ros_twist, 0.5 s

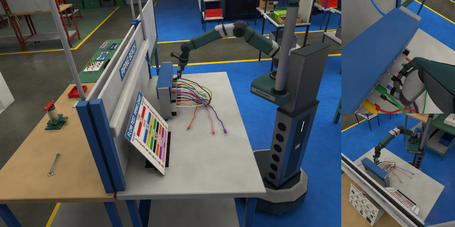R 526 494 167, -33 51 -79, 71 -42 -57, 1, tips 19 35 106, 19 58 108, 7 45 62. Base. Camera -842 1355 964, 72 -41 -55, -54 -84 -9

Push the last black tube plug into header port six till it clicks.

twist: {linear: {x: 0.008, y: 0.009, z: 0.001}, angular: {x: -0.04, y: 0.02, z: 0.10}}
gripper: {position: 0.000}
thumb: {thumb_x: 0.000, thumb_y: 0.000, thumb_z: 0.000}
index: {index_x: 0.000, index_y: 0.000, index_z: 0.000}
middle: {middle_x: 0.000, middle_y: 0.000, middle_z: 0.000}
cmd_vel: {linear: {x: 0.000, y: 0.000}, angular: {z: 0.000}}
